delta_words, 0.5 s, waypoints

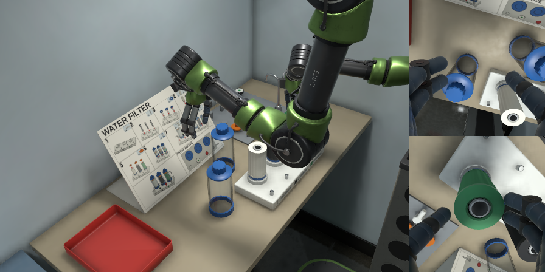R 248 801 1171, 0 100 -5, 10 -5 -99, 60, tips 0 -39 145, 12 38 146, -12 38 147. L -63 709 991, -8 100 -5, 49 8 87, 66, tips 0 42 146, 12 -41 147, -12 -41 147. Base. Camera 1774, -4 60 80, 100 6 0

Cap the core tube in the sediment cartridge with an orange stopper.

R left 98 down 7 away 72 tipaway 0 open 4t500498501i500502500m500502500 L right 1 open 1t500500500i500499500m500500500 B500500500
